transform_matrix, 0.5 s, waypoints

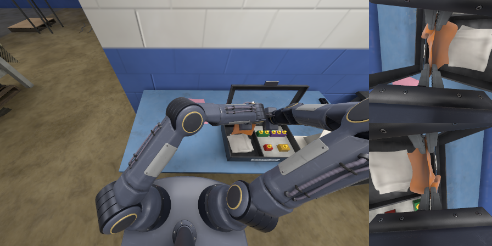R 461 -411 170, 46 15 -88, 89 -1 46, 2. L 462 -318 170, 46 -16 -88, -89 0 -46, 5. Base. Head 0 54. Camera 45 -3 743, 58 0 -81, 0 -100 0
right matrix: -0.064 0.888 0.456 0.461 0.988 -0.008 0.154 -0.411 0.140 0.460 -0.876 0.170; gripper: 0.002
left matrix: -0.078 -0.886 0.457 0.462 -0.987 0.005 -0.159 -0.318 0.138 -0.463 -0.875 0.170; gripper: 0.005
base: 0.000 0.000 0.000
head: 0.000 0.949

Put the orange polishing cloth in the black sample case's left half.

right matrix: -0.064 0.884 0.463 0.462 0.988 -0.010 0.155 -0.411 0.142 0.467 -0.873 0.161; gripper: 0.000
left matrix: -0.079 -0.883 0.462 0.462 -0.987 0.005 -0.158 -0.319 0.137 -0.469 -0.873 0.162; gripper: 0.007
head: -0.002 0.948
